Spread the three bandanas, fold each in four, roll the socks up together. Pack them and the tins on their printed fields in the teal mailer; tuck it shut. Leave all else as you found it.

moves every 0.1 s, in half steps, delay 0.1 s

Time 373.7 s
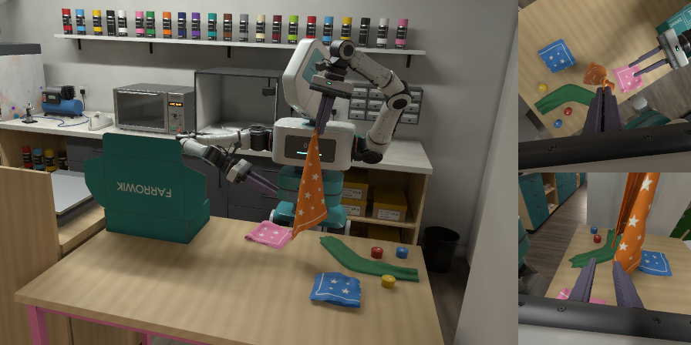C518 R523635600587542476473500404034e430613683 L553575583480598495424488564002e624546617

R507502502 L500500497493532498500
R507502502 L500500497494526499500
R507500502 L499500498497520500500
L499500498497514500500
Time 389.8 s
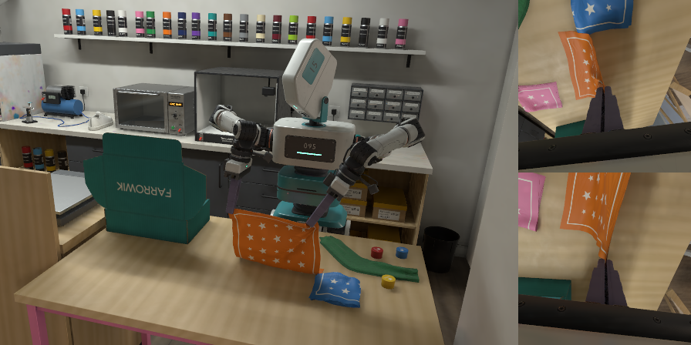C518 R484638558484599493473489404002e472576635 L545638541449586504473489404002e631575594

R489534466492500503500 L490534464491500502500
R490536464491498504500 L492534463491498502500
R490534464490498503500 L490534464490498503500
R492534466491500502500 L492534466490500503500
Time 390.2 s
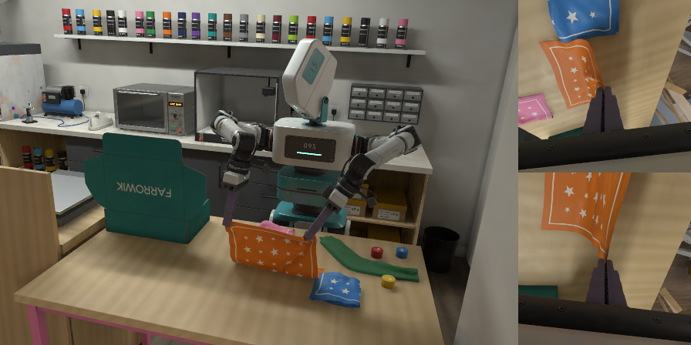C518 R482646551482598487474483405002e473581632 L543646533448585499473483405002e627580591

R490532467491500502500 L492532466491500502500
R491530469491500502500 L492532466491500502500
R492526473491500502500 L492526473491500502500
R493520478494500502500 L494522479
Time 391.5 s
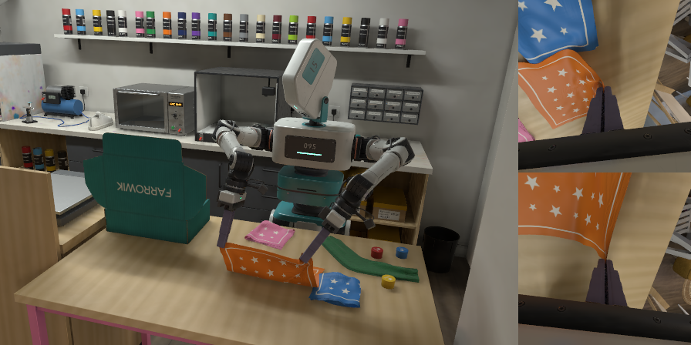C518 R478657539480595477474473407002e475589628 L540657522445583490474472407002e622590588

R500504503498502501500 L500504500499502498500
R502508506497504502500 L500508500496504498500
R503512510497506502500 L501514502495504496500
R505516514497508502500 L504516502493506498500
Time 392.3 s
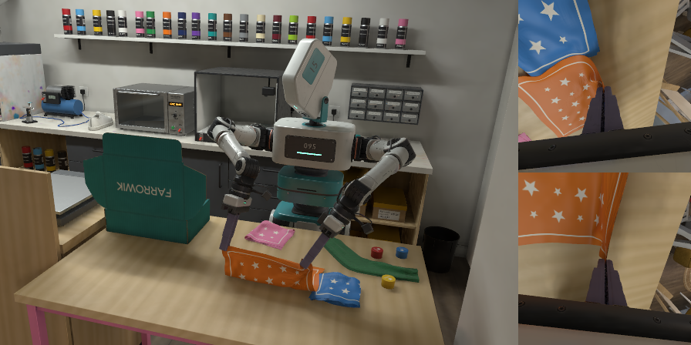C518 R480663545475593474467466412002e471587631 L541663523447584488467466412002e623590588

R512518529492504503500 L511518517490504500500
R513518530491504502500 L513518520490502500500e536494505
R513516530490502503500 L512516526491500502500e545500506
R514514532491500504500 L513514527491500504500e543496507
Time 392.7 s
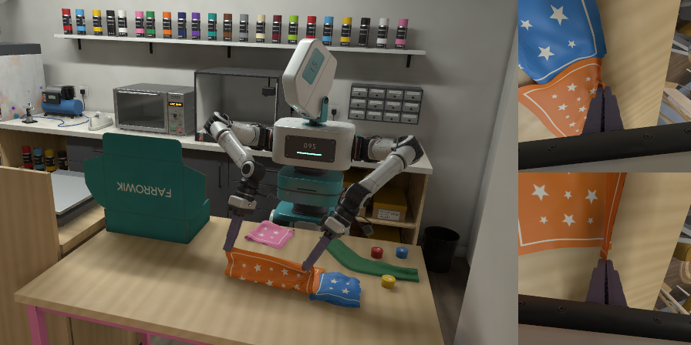C518 R483667551472590468465459416002e467583634 L543667527446583483465460415002e630588588

R512514531491500504500 L513514527491502504500e536494508
R512516531492500503500e484500509 L513514527491502504500e534496509
R513516530492500503500e480512507 L512514529491500504500e534500509
R514514532491502504500e485508507 L513514530490500503500e534500509
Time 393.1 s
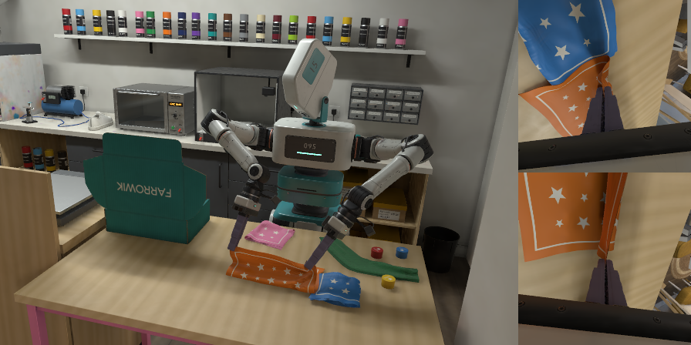C518 R486670558469587462467453418002e464581637 L546670534443579477466452419002e639587590

R513514533491502504500e494500505 L515516529490500503500e529496508
R512516531491500504500 L513514530492500503500e522494509
R512516531492500503500 L513516530492500503500e517490509
R512516531492500503500 L513516530492500503500e510482510
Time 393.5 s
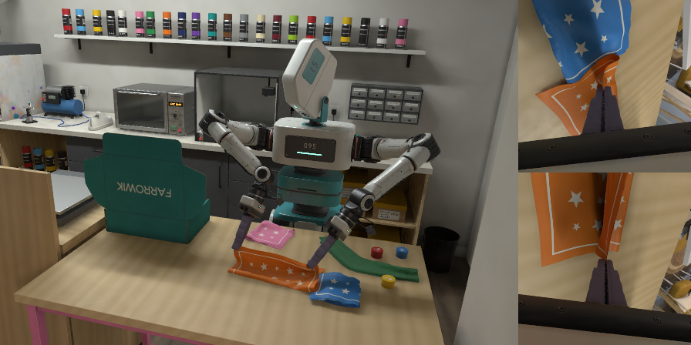C518 R489674565466583456468446422002e462582638 L549673540441576472468446422002e645587592

R512514529492500503500 L513514530492500503500e506482508
R512514529492500503500 L510514530492500503500e515496506
R509512526494500502500 L508514527494500502500
R507510520495500504500e495516496 L507510520496500501500
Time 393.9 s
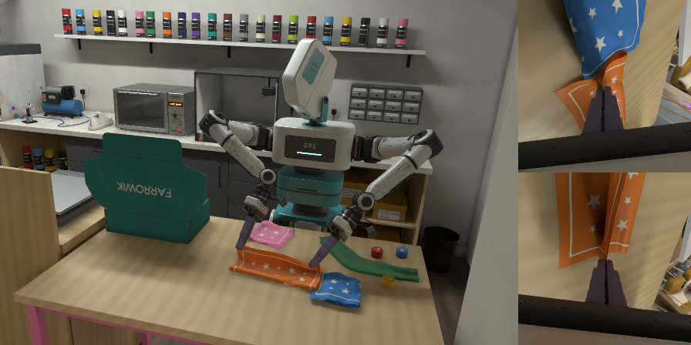C518 R492677571465580451469441426002e462582638 L551677547439573468469441426002e648584594

R507508515e492522496 L507506512496500501500
R503506510498500501500e492520499 L504506509496500501500
R501502504
R501500502498500501500
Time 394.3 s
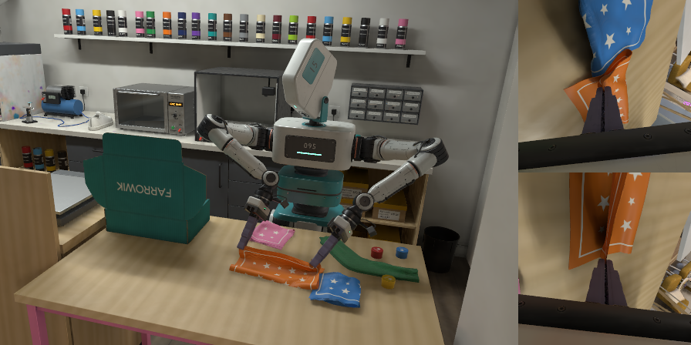C518 R493678574464578450470439427002e460586638 L552678550439571466470439427002e654591594

R500500500 L502500499
hold
hold
hold
R501502504 L501500502e508512501
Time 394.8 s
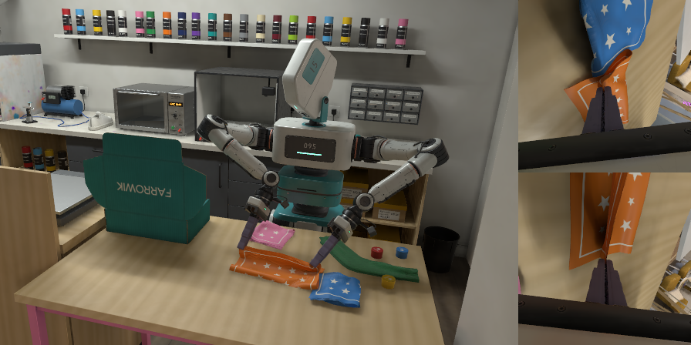C518 R493678574463578449470438427002e460586637 L553678550439571466470438427002e654591595

R502504506497500500500 L504500505498500501500e515518503
R503506510496500501500 L504504509e522522506
R504506515494502502500 L504504512498500501500e522530506
R505508516494500502500 L507506515497500502500e523532507
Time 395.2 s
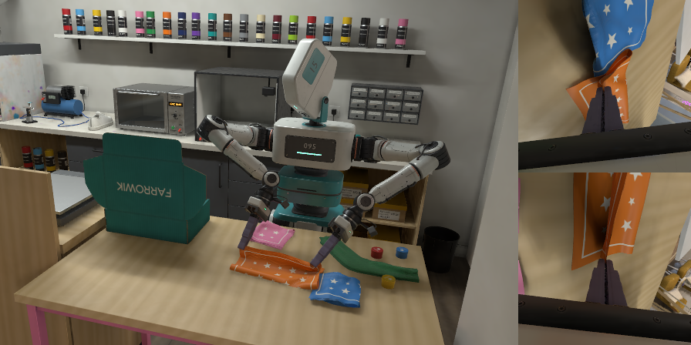C518 R493679576463577448470437428002e460587637 L553679551438571465470438428002e657594595

R506510518494500502500 L508506514497500502500e524528509
R506508518494500502500 L507504515497500502500e519528508
R507508515494500502500 L507504515e523528510
R505508516494500502500 L507506512497500500500e523526510
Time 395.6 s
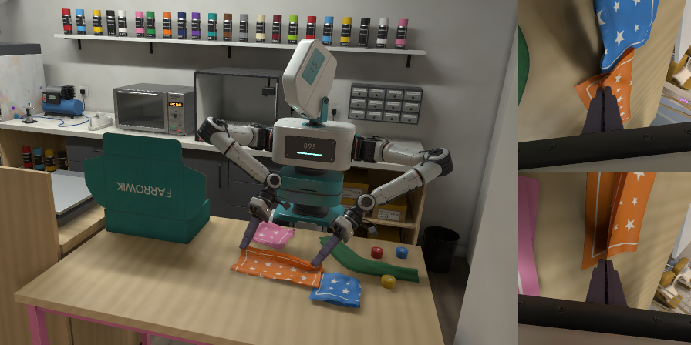C518 R495681580462574444471434431002e461588636 L554680554437569464471436429002e662601597

R505506516 L507506512497500500500e513524507
R503504513497500502500 L506504511498500501500e517520509
R503504510495502504500 L504504509498500501500e513516507
R503504508 L505504506e513518507
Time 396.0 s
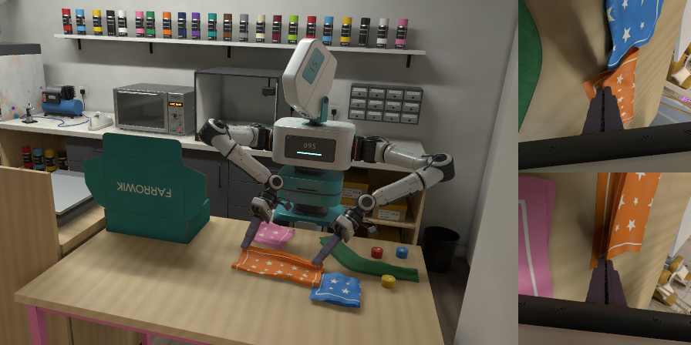C518 R496682583461572442472431433002e462590635 L556681557437568463471435430002e666606599

R502504506498500501500 L504502505
R501502504
hold
hold
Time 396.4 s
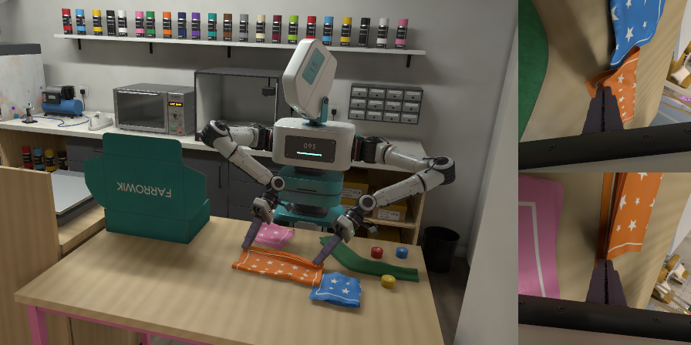C518 R496683584460570441473429435002e463591634 L556681558437568463471435430002e667608600

R496494495502500499500 L499496496
R494486489503500498500 L497488490502500499500e493496498
R494476482506500498500 L494478482503500498500e492490496
R492470473508500497500 L492472476505500496500e486478491
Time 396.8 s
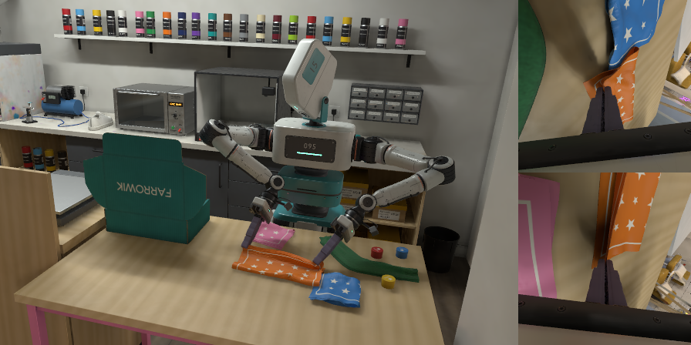C518 R496682583461571442472431434002e462590635 L556680557437568463471435430002e667608600

R490464470509500496500 L492470473509498496500e481468489
R487460467512500496500 L491466469509498496500
R487460467512500496500 L490462467509500496500
R488460464511500494500 L490462467509500496500
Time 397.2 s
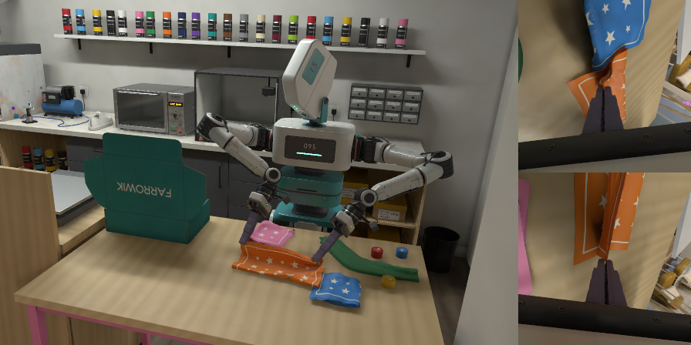C518 R494674577463577448470437428002e460584639 L554674552439572467469441426002e663602597

R488464464512500496500 L489466466509498496500
R485468461512500496500 L486470463509498496500
R483474458512500496500 L486476458511500494500
R480478457514500495500 L484480457511500494500
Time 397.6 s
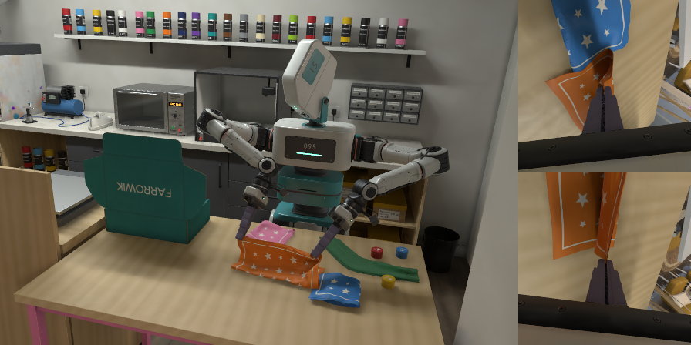C518 R491666569466583455468445423002e459581641 L551666544441576473468447421002e657598594

R480482455514500495500e511500489 L483482455511500494500
R479484453514500495500e515506483 L482484453511498494500
R479486453514500495500e518510481 L482488453511498494500
R480490455514500495500e521514479 L482490453511498494500
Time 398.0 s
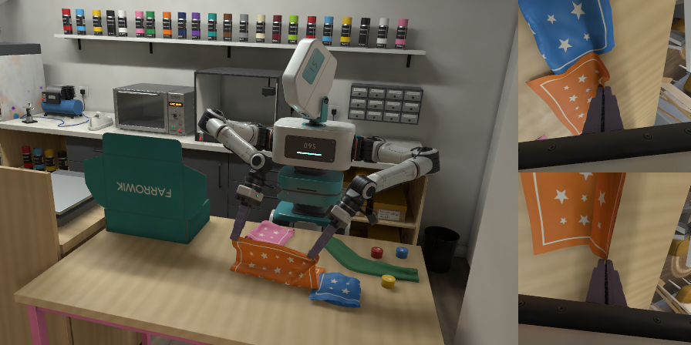C518 R487661559470588464466455418002e461581639 L547662534444581480465456417002e646598590

R482492461512500496500e523516477 L484492459509500496500
R484498467508500497500e520516480 L486498465508500497500
R489508476503500498500e513516485 L491508474
R492516483502500499500e510512490 L495514484502498499500
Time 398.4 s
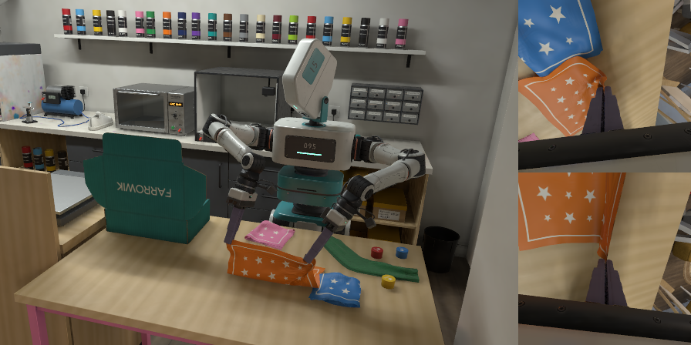C518 R483660550474592472464464414002e466585634 L543660526447584487464464414002e633600587

R496520495498500501500e502508496 L501522494500498500500
R500520507497500502500 L504522505496500501500
R507522520494500502500 L507522515491500502500
R511520527491500504500 L511520524490500503500
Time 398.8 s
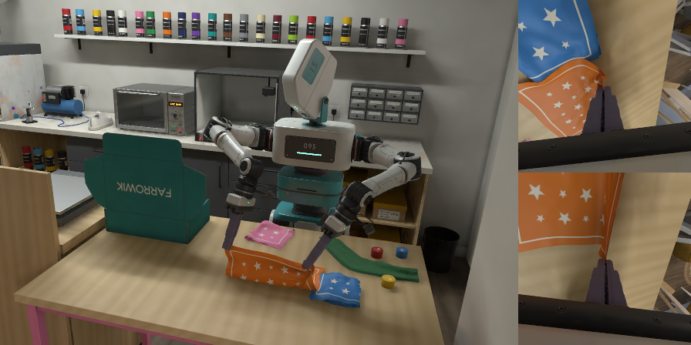C518 R482664548473592472464463414002e467587633 L543664524447584486464463414002e632602586

R513520533491500504500 L515520529491500504500
R514518535491500504500 L516518531491500504500
R513520533490500503500 L514518532491500504500
R513518533490500503500 L513518530490500503500
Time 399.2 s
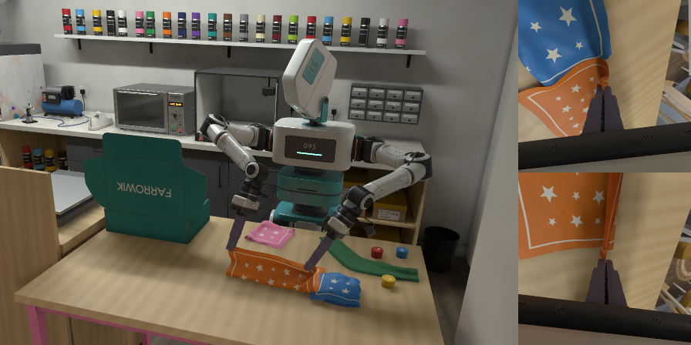C518 R485669555470589465466456417002e463585636 L545669530444580480466455417002e642602588

R513518533491500504500 L513518530490500503500
R513518533489500506500 L513516530491500504500
R513516533489500506500 L513516530491500504500e530492513
R512516531491500504500 L513516530492500503500e524488512
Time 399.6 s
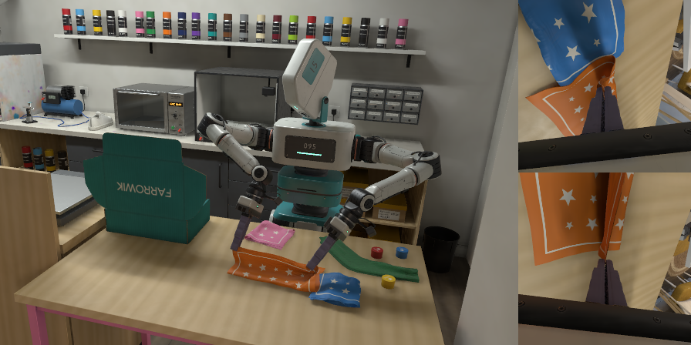C518 R488673562468584457467448421002e460584638 L548673537442577473468448421002e651602591

R512516531491502504500 L512514529492500503500e524492512
R510518533491502504500 L512514529492500503500e523504510
R510516530491500504500 L512514529491500502500e523508510
R510516530489500506500 L513516527491500502500e520510510
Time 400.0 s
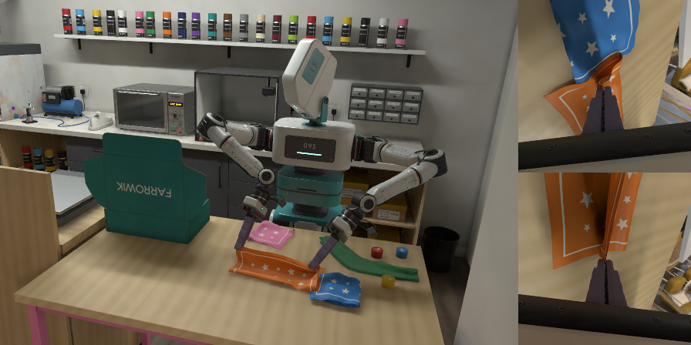C518 R491676569465580451469441426002e460585638 L551676544440573469469442425002e656600594

R511516527491500504500 L511514524492500503500
R510514523491500504500 L509512521494500502500
R506514521492500503500 L508512517494500502500
R505512519492500503500 L507510515
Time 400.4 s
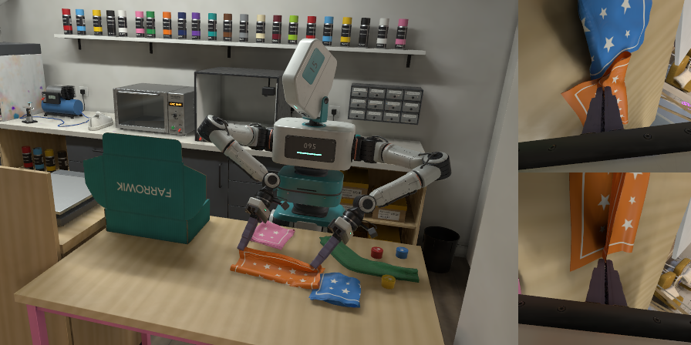C518 R493679575462575445471434430002e461587637 L553679549438570465470437428002e661604596

R505510516492500503500 L505508514497500502500e517528509
R505510514494500502500e504508495 L506508511496500501500e517530509
R504508509497500502500e508504491 L506506508496500501500e513524507
R502506506497500502500e507502492 L502502506e509516506
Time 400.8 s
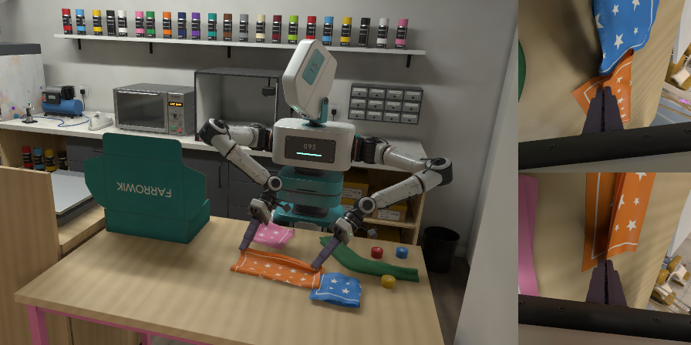C518 R494682579461571441472430434002e462590635 L554681552437568463471435430002e664609598

L502502503
hold
hold
hold
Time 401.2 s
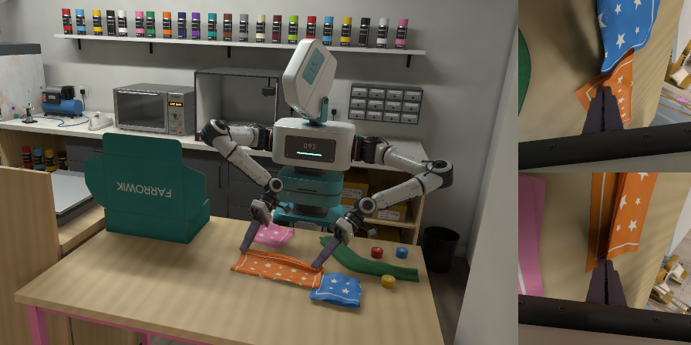C518 R495683580460570440473429435002e463590634 L555682553437568462471434430002e666611599

R498498504 L497502500
R496498508 L496502501e500510500
R494500509 L497500502e501512502
R496500508500502500510 L498498501500500500510e505512504
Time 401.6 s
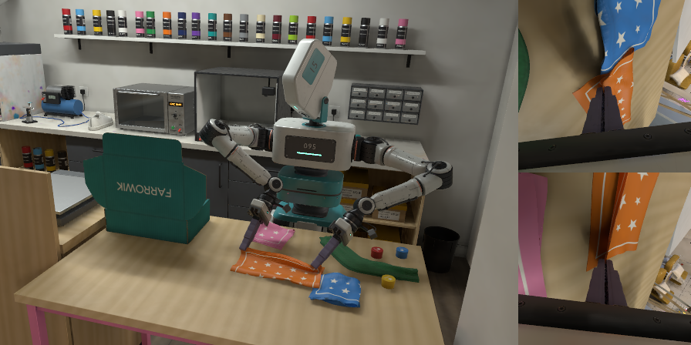C518 R494683581461570440473429435002e463590635 L554682553437568462471434430002e665612598

L499498498
R498498501500500500520 L500498497500498500520
R499494498 L499492498
R502494499 L499494498
